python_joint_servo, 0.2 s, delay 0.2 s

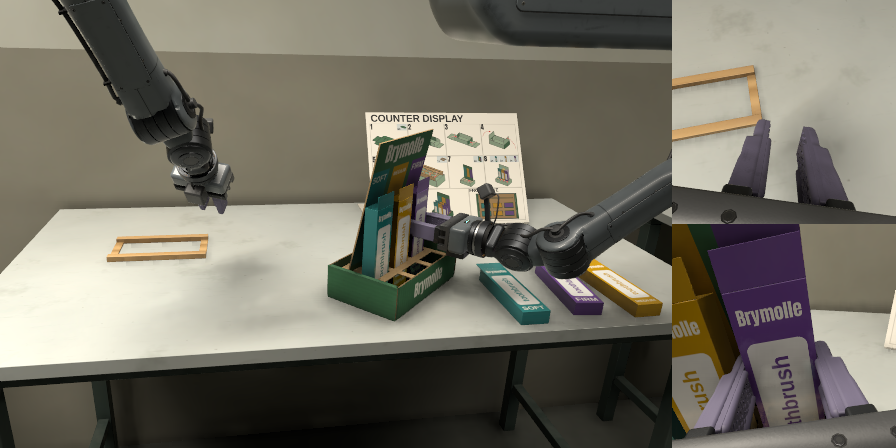R joints 11 26 -91 84 47 15 -149, 338 48 114, 71 71 0, 71 -71 0, 51. L joints 14 88 -73 112 13 -16 -116, 392 438 147, 68 -13 -72, -33 -93 -14, 26. Torso joints 578. Base. Camera -641 396 481, 92 -18 -34, -18 -98 3
right.servo_j([0.193, 0.457, -1.587, 1.462, 0.819, 0.267, -2.599])
right.gripper.move(0.051)
left.servo_j([0.238, 1.528, -1.270, 1.951, 0.225, -0.276, -2.019])
left.gripper.move(0.026)
torso.move(0.578)
base.move(0.000, 0.000, 0.000)

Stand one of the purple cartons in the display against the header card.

right.servo_j([0.192, 0.457, -1.587, 1.457, 0.819, 0.270, -2.595])
right.gripper.move(0.066)
